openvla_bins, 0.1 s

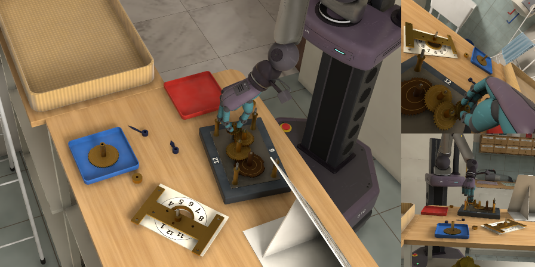R 88 -23 1754, -5 67 74, -96 17 -21, 8, tips 15 33 124, 24 57 125, 7 55 125, -10 40 61, -21 40 54. Camera 1363, 4 -67 -74

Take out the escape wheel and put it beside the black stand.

128 123 122 128 128 128 0 128 129 128 128 128 128 128 128 128 127 128 127 128 128 128
